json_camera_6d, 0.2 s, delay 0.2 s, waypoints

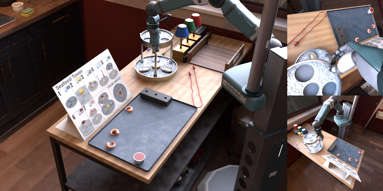R 69 -278 1943, 5 29 96, -4 96 -29, 29, tips 15 27 124, 24 69 125, 6 72 125. Base. Camera 2016, -1 -80 -60
{"arm": {"position": [0.069, -0.278, 1.943], "rotation": [0.998, 0.024, -0.057, -0.040, 0.958, -0.285], "gripper": 0.029, "thumb": [0.015, 0.027, 0.124], "index": [0.024, 0.069, 0.125], "middle": [0.006, 0.072, 0.125]}, "base": [0.000, 0.000, 0.000]}

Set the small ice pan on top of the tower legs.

{"arm": {"position": [0.068, -0.264, 1.953], "rotation": [0.998, 0.029, -0.063, -0.046, 0.957, -0.285], "gripper": 0.015, "thumb": [0.018, 0.049, 0.117], "index": [0.022, 0.057, 0.122], "middle": [0.006, 0.058, 0.120]}, "base": [0.000, 0.000, -0.001]}
